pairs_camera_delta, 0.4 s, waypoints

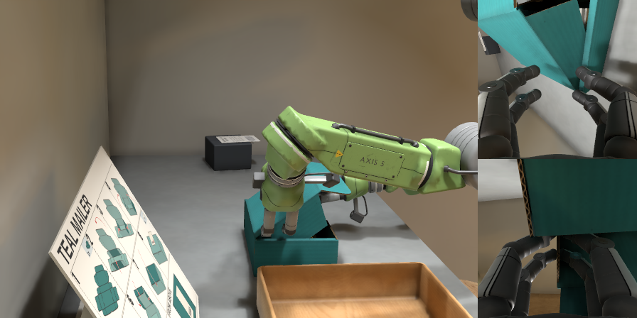R 118 62 1400, -99 13 1, 2 21 -98, 0, tips 19 -5 146, 18 7 146, -18 6 146, -18 -6 146. L 65 94 1189, -6 49 87, 1 87 -49, 45, tips 19 31 147, 18 -30 147, -18 -31 147, -18 30 147. Base. Camera 517, 2 -97 -26

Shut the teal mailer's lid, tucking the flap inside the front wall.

R: position x=+1 y=+0 z=+0 rotation rx=-0.1 ry=-0.1 rz=+0.2 thumb thumb_x=+0 thumb_y=+27 thumb_z=-17 index index_x=+0 index_y=-37 index_z=-25 middle middle_x=+0 middle_y=-36 middle_z=-26 ring ring_x=+0 ring_y=+34 ring_z=-24 | L: position x=+0 y=+20 z=+15 rotation rx=+0.1 ry=+0.0 rz=-1.0 grip=-1 thumb thumb_x=+0 thumb_y=-1 thumb_z=+0 index index_x=+0 index_y=+0 index_z=+0 middle middle_x=+0 middle_y=+0 middle_z=+0 ring ring_x=+0 ring_y=+0 ring_z=+0 | base forward=+0 left=+0 turn_left=+0.0
